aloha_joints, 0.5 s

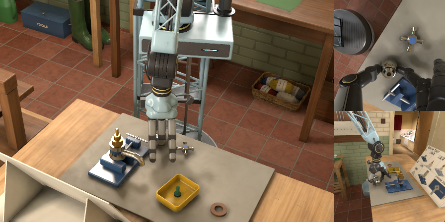R joints -3 26 -5 126 4 28 -13, 574 -10 39, 0 0 -100, 99 15 0, 37, tips 0 -32 175, 30 117 164, 0 28 177, -30 111 168. Torso joints 523. Base. Camera 1825 45 1144, -78 -2 -63, -6 100 4
[-0.054, 0.456, -0.083, 2.196, 0.072, 0.490, -0.234, 0.24, 0.000, -0.032, 0.175, 0.030, 0.117, 0.164, 0.000, 0.028, 0.177, -0.030, 0.111, 0.168, 0.523, 0.000, 0.000, 0.000]

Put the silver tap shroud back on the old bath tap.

[0.050, 0.333, 0.024, 2.154, -0.015, 0.650, -0.711, 0.15, 0.000, -0.006, 0.166, 0.030, 0.106, 0.171, 0.000, -0.011, 0.160, -0.030, 0.108, 0.170, 0.523, 0.000, 0.000, 0.000]
